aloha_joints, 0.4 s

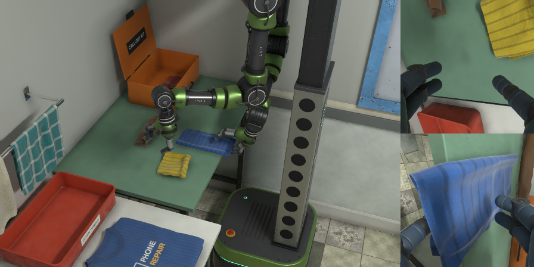R joints -92 3 64 -15 -68 97, 206 140 10, 80 0 -60, 60 1 80, 65, tips 0 -41 145, 12 42 147, -12 41 147. L joints 35 -6 106 -10 -107 -57, 403 401 157, 44 -16 -88, -83 30 -47, 62, tips 0 40 146, 12 -39 147, -12 -39 147. Torso joints 799. Base. Camera -290 1824 1401, 27 -75 -60, -94 -34 1
[0.602, -0.106, 1.855, -0.176, -1.866, -0.987, 0.49, 0.000, 0.040, 0.146, 0.012, -0.039, 0.147, -0.012, -0.039, 0.147, -1.606, 0.059, 1.110, -0.253, -1.188, 1.698, 0.52, 0.000, -0.041, 0.145, 0.012, 0.042, 0.147, -0.012, 0.041, 0.147, 0.799, 0.000, 0.000, 0.000]

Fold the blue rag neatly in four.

[0.602, -0.106, 1.855, -0.176, -1.866, -0.987, 0.49, 0.000, 0.040, 0.146, 0.012, -0.039, 0.147, -0.012, -0.039, 0.147, -1.624, 0.046, 1.147, -0.238, -1.211, 1.705, 0.40, 0.000, -0.030, 0.144, 0.012, 0.033, 0.146, -0.012, 0.033, 0.146, 0.799, 0.000, 0.000, 0.000]
